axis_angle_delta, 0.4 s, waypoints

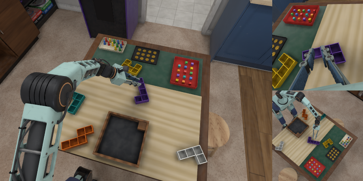R 716 -32 132, 41 -58 -71, -82 -57 -1, 22. Base. Camera 246 -202 896, 47 17 -87, 36 -93 1

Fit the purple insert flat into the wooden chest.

position: 1.5 -2.8 -8.0; rotation: -0.13 0.30 -0.94 0.7
base: 0.0 0.0 0.0
